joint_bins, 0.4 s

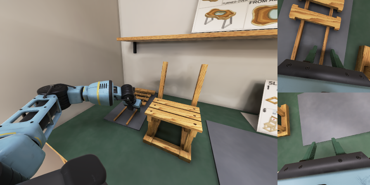R joints 104 57 -50 139 -108 96 57, 456 -214 150, 55 16 -82, 27 -96 -1, 52. L joints 127 70 -100 104 -115 68 60, 584 449 34, 47 17 -87, 35 -94 0, 44. Torso joints 343. Base. Head 43 26. Camera 202 63 435, 66 61 -44, 68 -73 0

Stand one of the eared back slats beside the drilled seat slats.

128 128 128 128 128 128 128 120 124 127 127 127 125 124 130 102 128 128 128 128 128 128
